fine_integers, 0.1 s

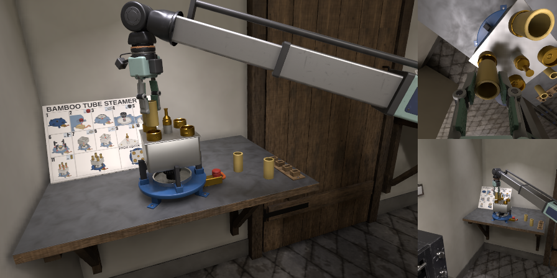R 817 -454 294, -1 0 -100, -74 -68 0, 35. Base. Camera 891 293 430, -29 -90 -31, -95 32 -5
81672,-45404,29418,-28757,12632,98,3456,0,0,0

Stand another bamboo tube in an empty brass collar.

81699,-45386,28471,-28779,12645,-29,12,-11,-3,1
